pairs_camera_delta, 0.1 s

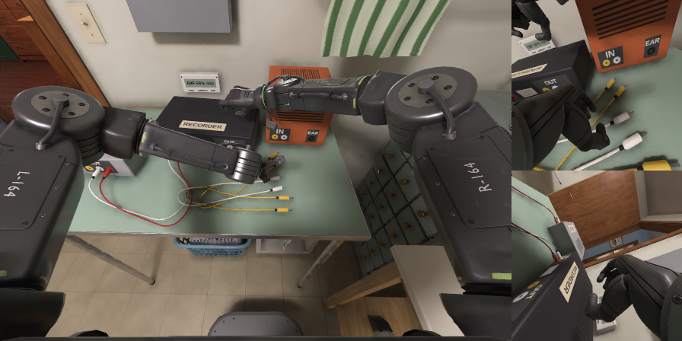R -77 -184 625, -41 13 90, -89 -27 -37, 13, tips 14 22 90, 14 58 91, 5 37 62, -8 34 55, -18 33 50. L 26 11 623, 38 55 75, 25 71 -65, 13, tips 14 -21 90, 14 -57 91, 5 -36 63, -8 -34 56, -18 -33 50. Base. Head 0 50. Camera 528, 0 -64 -77

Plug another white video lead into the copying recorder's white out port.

R: position x=+0 y=+0 z=+1 grip=+1 thumb thumb_x=+0 thumb_y=+0 thumb_z=+0 index index_x=+0 index_y=+0 index_z=+0 middle middle_x=+0 middle_y=+0 middle_z=+0 ring ring_x=+0 ring_y=+0 ring_z=-1 little little_x=+0 little_y=+0 little_z=-1 | L: position x=+26 y=+10 z=+20 rotation rx=-7.0 ry=+1.5 rz=-0.6 grip=+1 thumb thumb_x=+0 thumb_y=+0 thumb_z=+0 index index_x=+0 index_y=+0 index_z=+0 middle middle_x=+0 middle_y=+0 middle_z=+0 little little_x=+0 little_y=+0 little_z=+0 | base forward=+0 left=+0 turn_left=+0.0 | head pan=+0.1 tilt=+0.0
